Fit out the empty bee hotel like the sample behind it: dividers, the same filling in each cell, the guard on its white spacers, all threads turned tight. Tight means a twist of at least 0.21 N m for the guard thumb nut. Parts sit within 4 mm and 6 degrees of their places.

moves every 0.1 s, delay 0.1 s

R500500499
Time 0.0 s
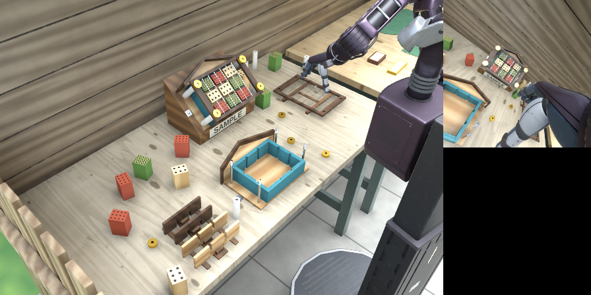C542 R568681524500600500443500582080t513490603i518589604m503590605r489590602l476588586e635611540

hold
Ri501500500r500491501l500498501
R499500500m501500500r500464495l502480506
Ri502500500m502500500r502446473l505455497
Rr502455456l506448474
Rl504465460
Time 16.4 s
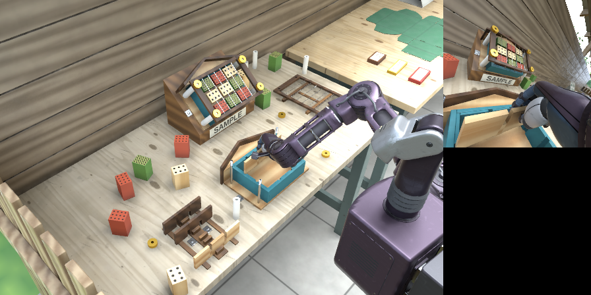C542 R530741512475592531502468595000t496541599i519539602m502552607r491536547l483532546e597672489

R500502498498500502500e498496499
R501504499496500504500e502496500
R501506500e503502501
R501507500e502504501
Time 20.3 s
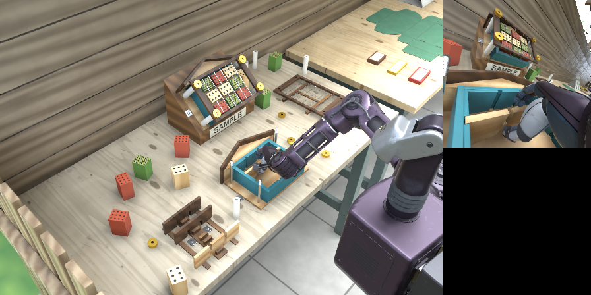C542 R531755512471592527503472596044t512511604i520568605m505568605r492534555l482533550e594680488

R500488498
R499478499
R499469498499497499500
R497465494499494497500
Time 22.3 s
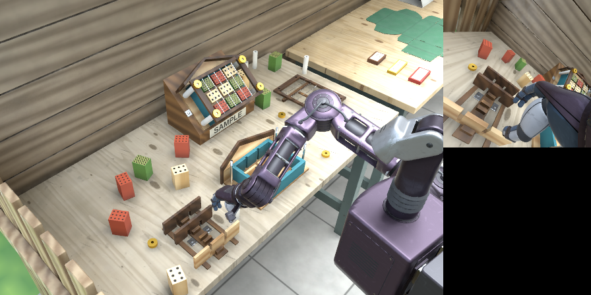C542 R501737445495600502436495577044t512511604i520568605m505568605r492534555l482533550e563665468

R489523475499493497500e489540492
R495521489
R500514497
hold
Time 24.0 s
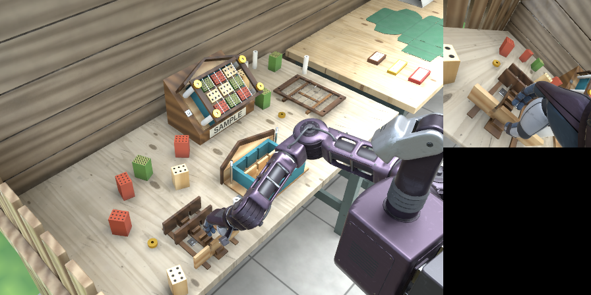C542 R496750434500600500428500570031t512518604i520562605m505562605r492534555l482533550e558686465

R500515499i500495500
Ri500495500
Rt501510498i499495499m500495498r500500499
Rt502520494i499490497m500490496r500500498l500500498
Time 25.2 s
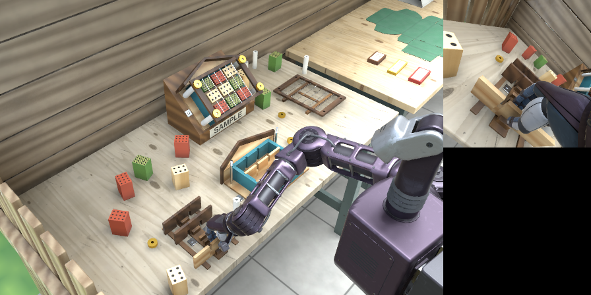C542 R496756434500600500428500570012t513527605i520552606m505552606r492534556l482533550e559692464

Rt500505500i500493500m500495500
Rt500500499i500498499m500494499
Rt501507498i499495498m500497498
Rt502519492i497490495m499492495r500500498l500500498
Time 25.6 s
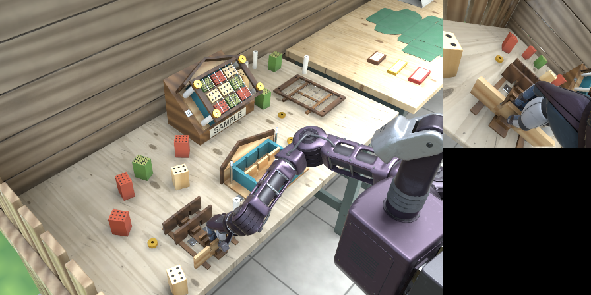C542 R496756434500600500428500570005t512529605i521547606m505547606r492534556l482533550e559692464

Rt504531485i496486493m499489493l501500498
Rt504533482i496484492m499486492r500500497
Rt505531483l501501498
Rt505530484i498483492r500500498
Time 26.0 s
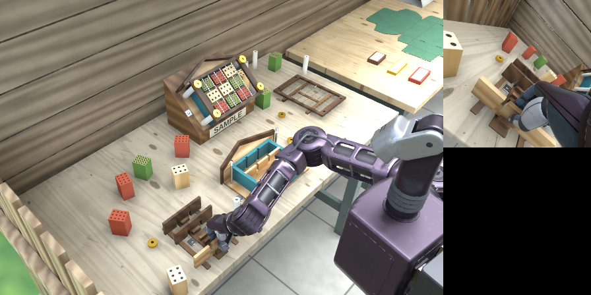C542 R496756434500600500428500570002t512532604i519546605m504546605r492534553l482533548e559692464

Rr500500498l500500498
Rr500500498l500500498
hold
Rr500500498l500500498
hold
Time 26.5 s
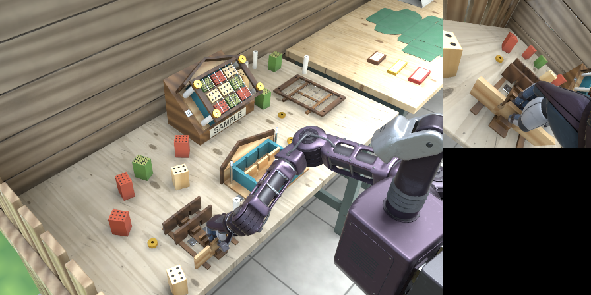C542 R496756434500600500428500570002t512531604i521546605m503546605r492534551l482533546e559692464

R501500498
Rr500501498l500501499
hold
hold
Rl502498502
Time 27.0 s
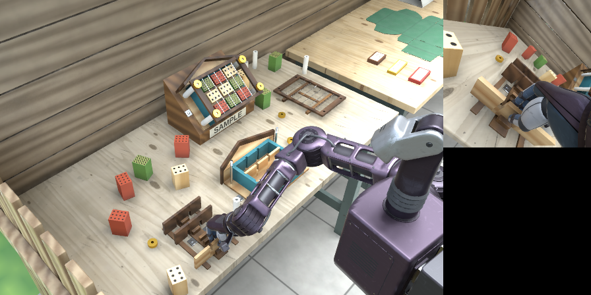C542 R496756434500600500428500570002t512531604i521546605m503546605r492534549l482534544e559692464

hold
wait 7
R501487498e498486501
R501473498e497472502
R500457499e498458503
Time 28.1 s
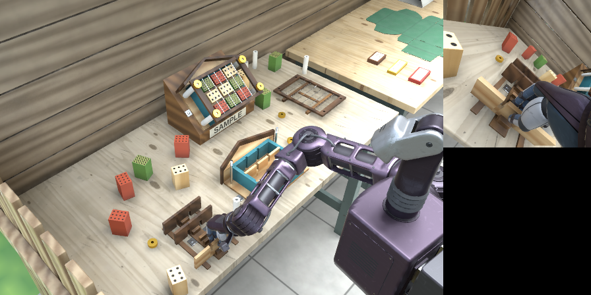C542 R496754434500600500428500570002t512531604i521546605m503546605r492535548l483532545e558690464

R501447501
R505443507e509449507
R511445515e517453512
R519457529e529455519
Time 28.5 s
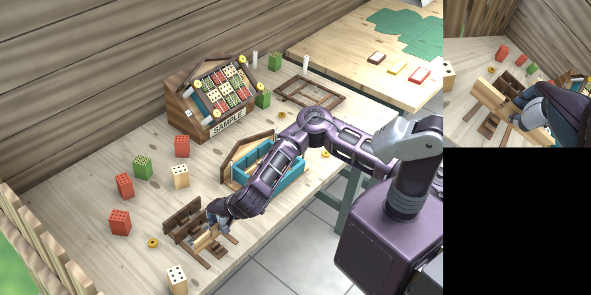C542 R497735435500600500428500570002t512531604i521546605m503546605r492535548l483532545e559673466

R526471540e538458522
R531485548e545470526
R533494550
R534499551
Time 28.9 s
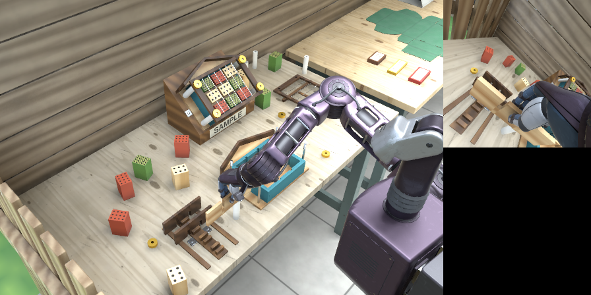C542 R506723449500600500428500570002t512531604i521546605m503546605r492535548l483532545e573657474

R534500551
R533500551
R533500550
R533499550
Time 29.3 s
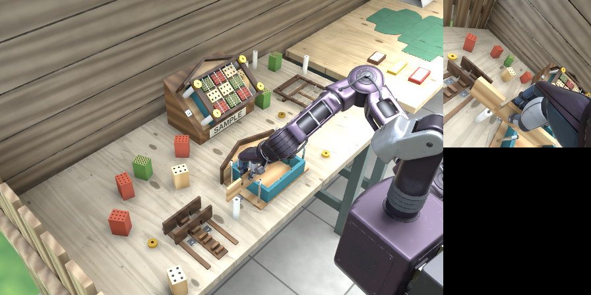C542 R519723470500600499428500570002t512531604i521546605m503546605r492535548l483532545e593658485

R533500550e548503508
R533502550e546503505
R532507549
R528520542
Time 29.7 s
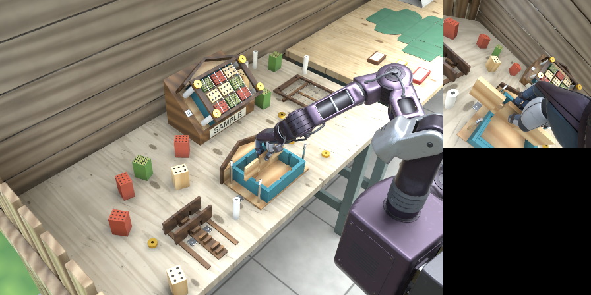C542 R533723490500600499428500570002t512531604i521546605m503546605r492535548l483532545e613659489

R521532533
R512535519
R505529507
R501516499
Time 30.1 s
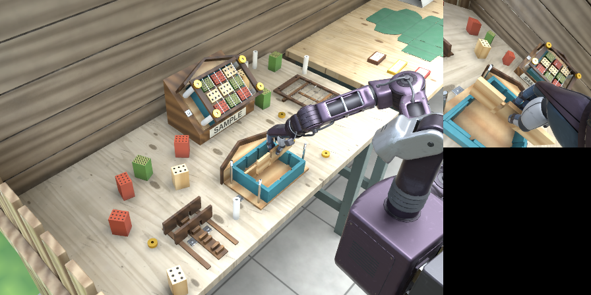C542 R542733504500600499428501570002t512531604i521546605m503546605r492535548l483532545e622666490

hold
hold
hold
R499499499
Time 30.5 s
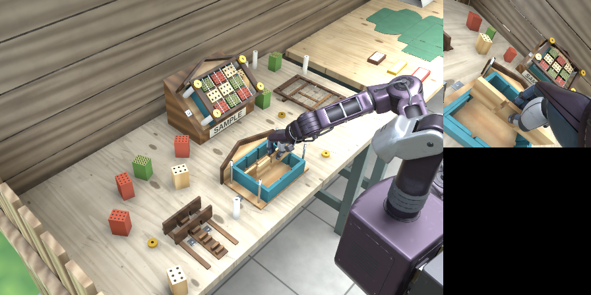C542 R542738504500600500428500570002t512531604i521546605m503546605r492535548l483532545e622669491

R499500499
R498502499502501498500
R497505499504502496500
R497508499504501496500
R498509499
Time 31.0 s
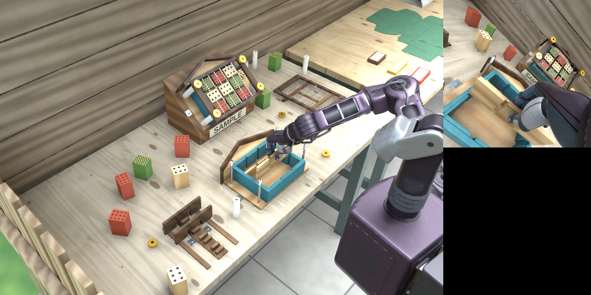C542 R541739505503600503429500571002t512531604i521546605m503546605r492535548l483532545e620669491

R499506498
R499503497500500501500
R499502498498500503500
R501504500496500504500
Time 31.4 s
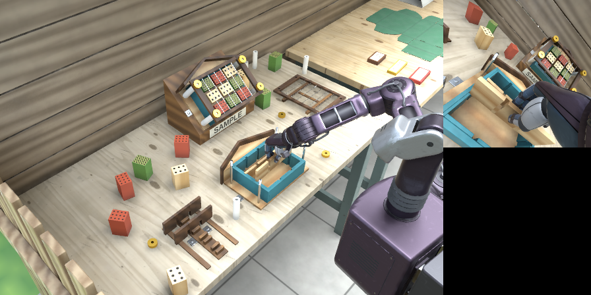C542 R541741504504600504429500571002t512531604i521546605m503546605r492535548l483532545e618671491

R501506500
R501508500
hold
hold
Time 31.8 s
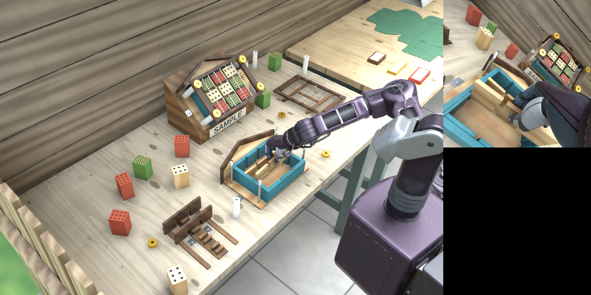C542 R541744505501600500429500571002t512531604i521546605m503546604r492535548l483532545e620673491

R500500499
hold
hold
R500493499
R500486499
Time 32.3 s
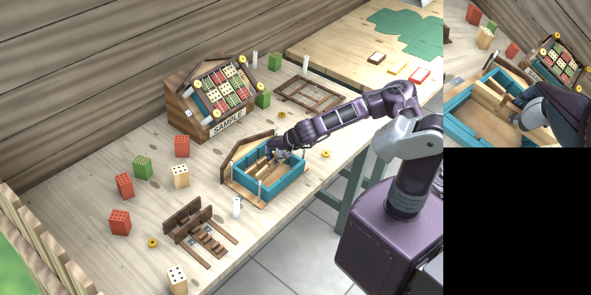C542 R541744505501600500429500571002t512531604i521546605m503546604r492535548l483532545e620673491

R500481499
R500481498
R500483498
R499485499e501487498
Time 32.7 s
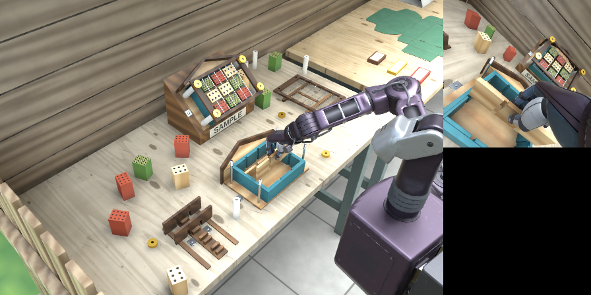C542 R541739505501600500429500571002t512531604i521545605m503546605r492535548l483532545e621670491

R499490499e502492499
Re500495499
hold
hold
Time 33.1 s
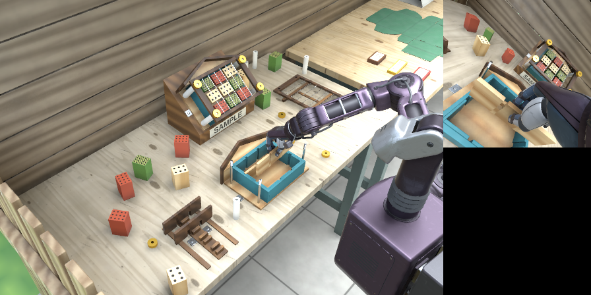C542 R541735505501600500429500571002t512531604i521545605m503546605r492535548l483532545e621667490

hold
hold
R500504499
R500508498501501499500
R500511498
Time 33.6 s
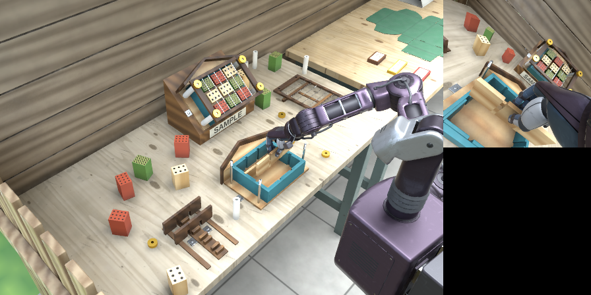C542 R541735505500600500429500571002t512531604i521545605m503546605r492535548l483532545e621667490

R500511498502501499500
R500511498
R499509498
R499506498
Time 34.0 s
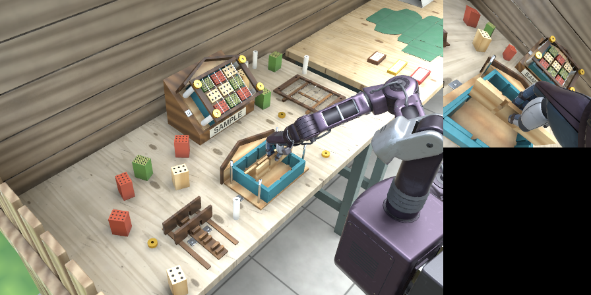C542 R541740504502600502430500572002t512531604i521545605m503546605r492535548l483532545e620669491

R498503498499500501500
R500503499497500502500
R501505500496500504500
R502507500
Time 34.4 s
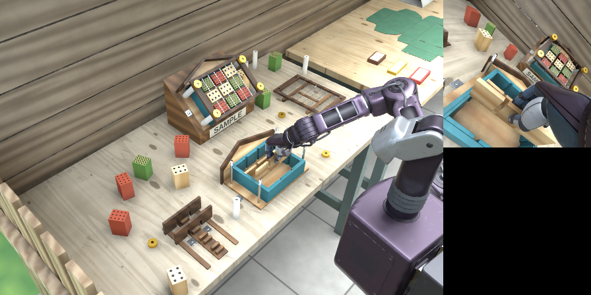C542 R541742504500600499430500572002t512531604i521545605m503546605r492535548l483532545e619671491

R501507499
R500504499
hold
hold
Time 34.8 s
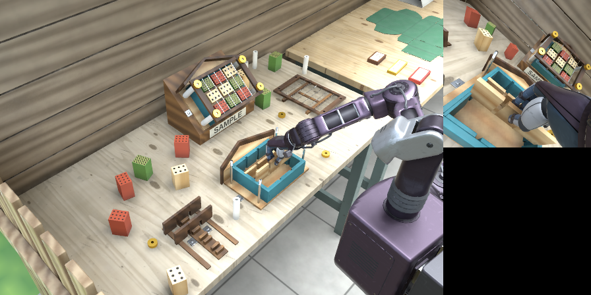C542 R541745504498600498430500572002t512531604i521545605m503546605r492535548l483532545e621673491

hold
R500506499
R500513499
R500518499
R499517499
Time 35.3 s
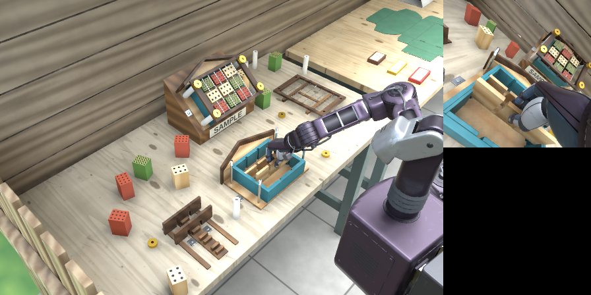C542 R541747505498600498430500572002t512531604i521545605m503546605r492535548l483532545e620675491

R499517498
R500515498
R500509499
hold
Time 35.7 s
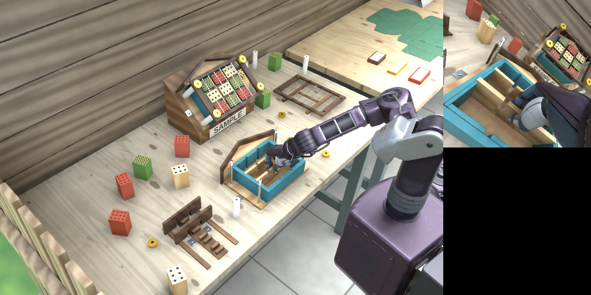C542 R541755504498600498430500572002t512531604i521545605m503546605r492535548l483532545e619679491

hold
hold
R500501499t502516494i497492497m501493497l499500500
R500502499t501500500i500499500m500499500l500500501
R500501499t500498500i500502500m500502500l501500500
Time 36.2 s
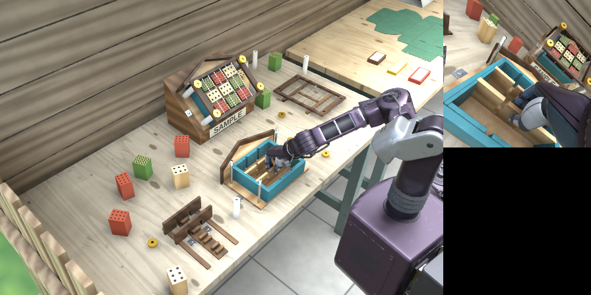C542 R541755505498600498430500572003t512531604i521546605m504546605r492535548l483532545e619680491

R500498499t500496500i501504500m499504500l501500500
R500489499t500491500i501511500m499511500r500500502l500500501
R499476499t500487499i500515499m500515500r500500503l500500503
R497464497t501491500i499511500m502510500r500499503l500500502
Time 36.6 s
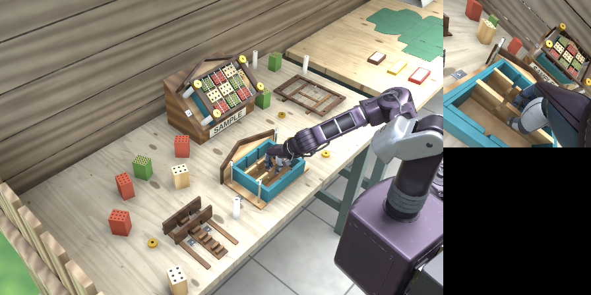C542 R541752505498600498430500572016t512524605i522553606m503553605r492534549l483532546e619679491

R493457495r500499505e499471498
R483456488i499501500l500500501e490472498
R471461481500499499500r499501503e476474497
R460473474t500501500r499500502
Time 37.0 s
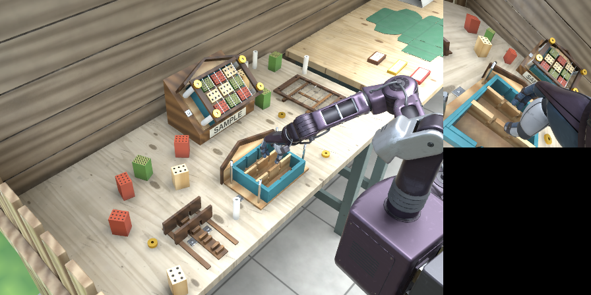C542 R537736502498600498430500572031t513517604i521561605m505561605r492533554l483532548e619669491

R454486471
R451494469501500500500r500500501l500501501
R450498469501500500500
R451499468
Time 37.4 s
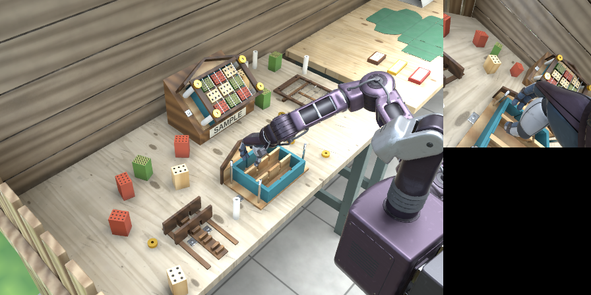C542 R519731491499600499430500571030t513518604i520561605m505561605r491534555l482532549e602665489

R451499468501499500500
R450500468
R451500469
R451500468
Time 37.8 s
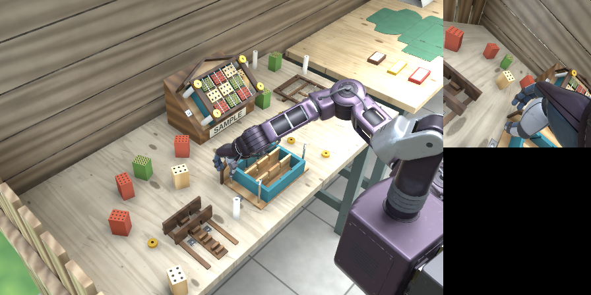C542 R499731479499600499429500570030t513518604i520561605m505561605r492534556l482533550e581667482

R450500468
R451502468501499500500e456519466
R453507469e460531465
R460520474
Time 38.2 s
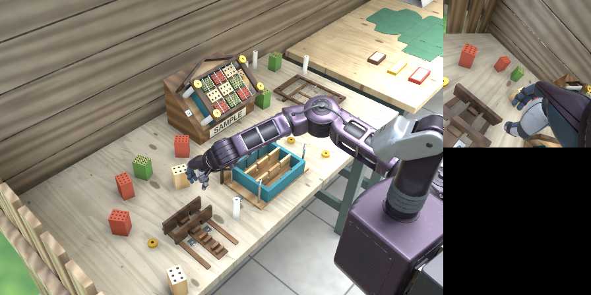C542 R480732467500600499429500570030t513518604i520561605m505561605r492534556l482533550e563671470

R469532480e476548468
R482533489e487546478
R494527496e497534489
R500515500e499518496
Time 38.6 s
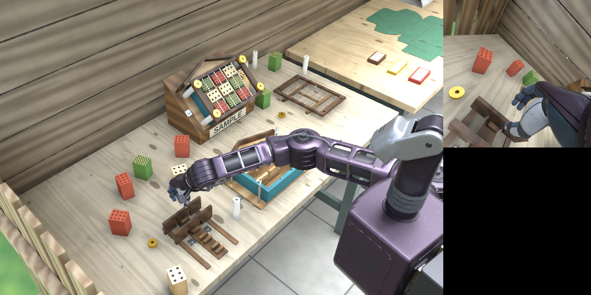C542 R469742460500600499428501570030t513518604i520561605m505561605r492534556l482533550e552688457

Re500508499
hold
hold
hold
hold
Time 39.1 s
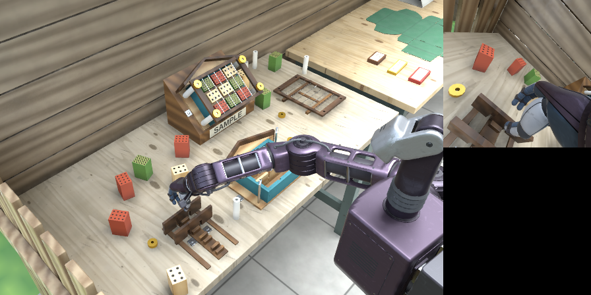C542 R469745460500600500428500570030t513518604i520561605m505561605r492534556l482533550e553692456

hold
R500499500
hold
R501499500
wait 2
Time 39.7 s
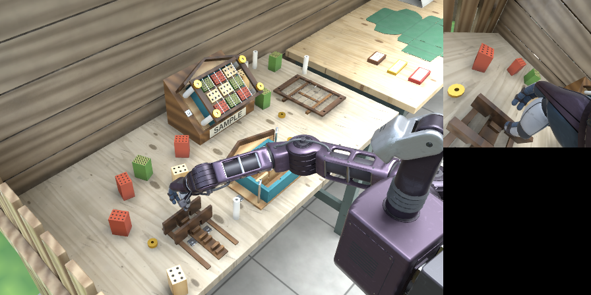C542 R469745460500600500428500570030t513518604i520561605m505561605r492534556l482533550e553692456

hold
R500510499t500505500i499496500m500495500
R500520499
R501525498500500499500i500496500
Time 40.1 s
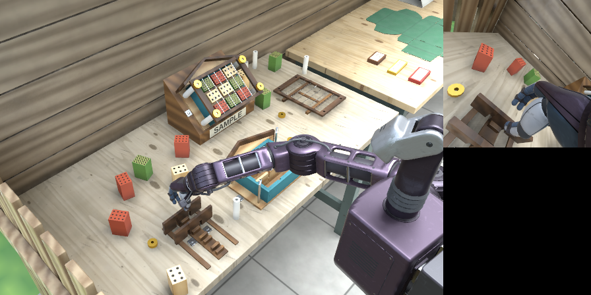C542 R469746460499600500429500570029t513519604i520560605m505560605r492534556l482533550e553693456

R501523499t500504500i500496500m500495500
R501515499t500504500i500496500m500495500
R500506499i500496500
Rt500504500i500496500m500495500
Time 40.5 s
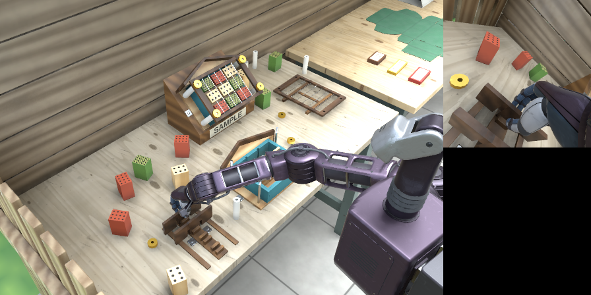C542 R469755460501600500428501570017t513525604i520555605m505554605r492534556l482533550e552697454

Rt500504500i500496500m500495500
Rt500504500i500496500m500495500
Rt500504500i500495500m500495500
Ri500495500m500499500
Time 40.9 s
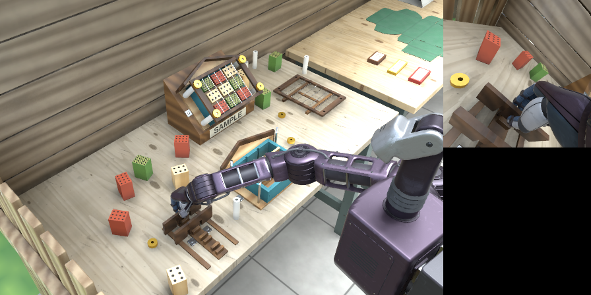C542 R469756460500600500429500570009t513528605i520551605m505549605r492534556l482533550e552697453

Rt499500500i500495500
Rt500502499i500497500m500498499
Rt501514496i499495498m500493497r500500499
Rt503526489i497490495m499488494r500500497l500500498
